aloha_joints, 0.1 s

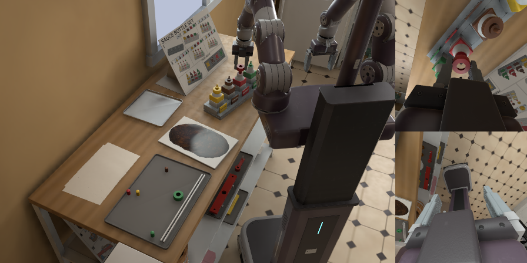R joints -18 11 13 127 0 28 18, 336 -101 262, 0 0 -100, 0 -100 0, 94. L joints -1 52 2 88 -2 37 168, 529 186 161, 0 2 -100, 25 97 2, 37. Torso joints 878. Base. Camera -969 575 1165, 73 -9 -68, -12 -99 0
[-0.015, 0.914, 0.043, 1.541, -0.031, 0.638, 2.932, 0.39, -0.312, 0.199, 0.223, 2.224, -0.002, 0.496, 0.313, 1.00, 0.878, 0.000, 0.000, 0.000]

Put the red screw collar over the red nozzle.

[-0.015, 0.932, 0.034, 1.515, -0.033, 0.683, 2.933, 0.29, -0.312, 0.199, 0.223, 2.223, -0.002, 0.497, 0.313, 1.00, 0.878, 0.000, 0.000, 0.000]
